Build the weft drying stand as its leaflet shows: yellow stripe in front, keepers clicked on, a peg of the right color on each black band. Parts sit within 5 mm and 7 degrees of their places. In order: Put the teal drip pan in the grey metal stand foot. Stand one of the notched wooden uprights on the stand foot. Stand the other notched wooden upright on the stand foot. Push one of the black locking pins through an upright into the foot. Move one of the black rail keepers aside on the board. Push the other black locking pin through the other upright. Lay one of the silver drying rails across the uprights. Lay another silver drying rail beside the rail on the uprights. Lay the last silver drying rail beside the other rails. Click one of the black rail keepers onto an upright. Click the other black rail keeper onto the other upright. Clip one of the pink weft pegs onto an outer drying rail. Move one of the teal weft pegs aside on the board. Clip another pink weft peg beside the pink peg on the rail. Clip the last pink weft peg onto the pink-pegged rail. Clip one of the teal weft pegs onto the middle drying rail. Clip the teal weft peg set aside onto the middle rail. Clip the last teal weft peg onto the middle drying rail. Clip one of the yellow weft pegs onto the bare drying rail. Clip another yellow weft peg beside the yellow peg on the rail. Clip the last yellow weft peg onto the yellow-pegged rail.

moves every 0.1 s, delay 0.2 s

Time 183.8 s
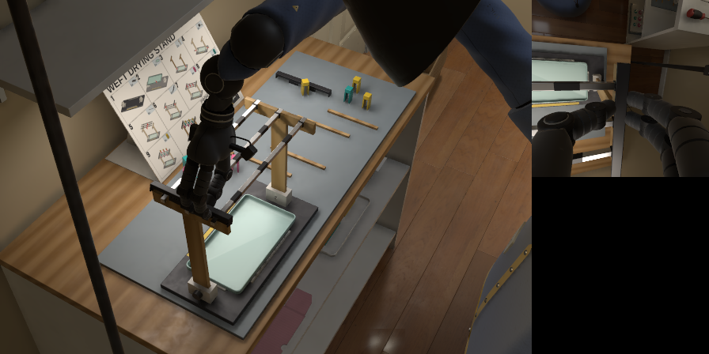C546 R470747466484595475451470418011t500483676i515516677m485516677e569655557

R502501498509500495500m500480491
R501501498509500495500
R500500498508500495500
R500500497507500496500
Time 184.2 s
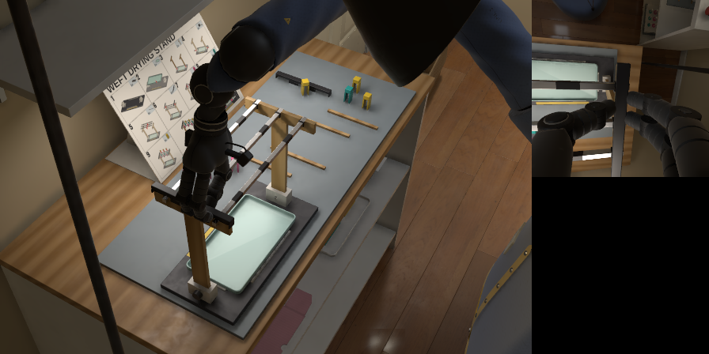C546 R470747465491599486449483416011t500483676i515516677m485516677e566648545

R500500497505500498500
R501501498
R501502499
R501504499
